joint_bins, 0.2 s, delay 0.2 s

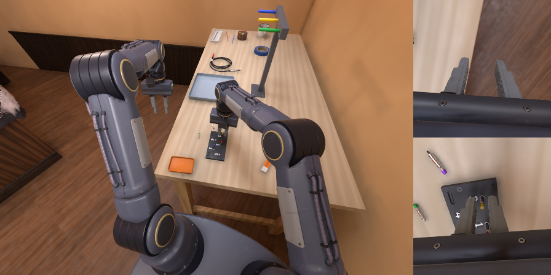R joints -42 71 -5 48 -11 74 34, 517 171 36, 0 0 -100, 17 -98 0, 16. L joints 9 30 -19 69 -9 89 -2, 449 427 133, -25 -10 -96, -37 93 0, 36. Torso joints 419. Camera 42 33 626, 56 26 -79, 41 -91 0

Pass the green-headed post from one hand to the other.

132 116 132 132 132 131 124 37 115 130 131 141 129 118 145 83 128
